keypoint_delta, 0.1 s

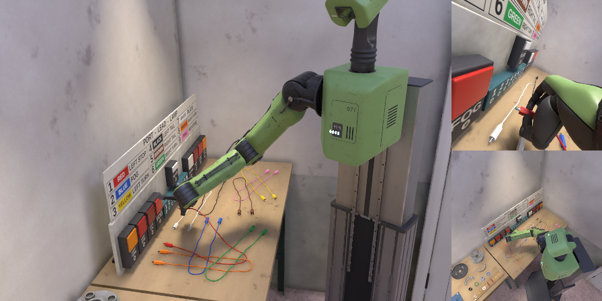R -192 802 1344, -18 94 29, 16 -26 95, 0, tips 17 36 105, 18 58 107, 6 45 62, -11 43 55. Base. Camera 877, -2 39 92, 100 4 0

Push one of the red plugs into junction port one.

R504504503498498506497500497t502510494i501492496m500501500r500500500 B500500500
